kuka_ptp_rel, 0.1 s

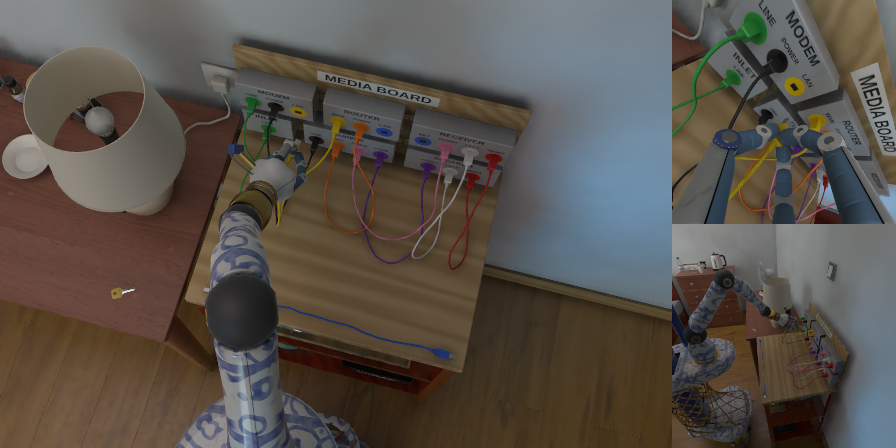R joints -10 34 6 112 51 -35 29, 682 58 959, 83 -20 -52, 2 -92 40, 5, tips 0 -14 146, 3 2 141, -13 7 146. Torso joints 523. Base. Camera 92 -105 2248, 33 4 -94, 12 -99 0

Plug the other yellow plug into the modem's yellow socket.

PTP_REL {A1 0.56, A2 0.95, A3 0.08, A4 -1.94, A5 -1.22, A6 1.48, A7 -0.20}
GRIP(0.0)
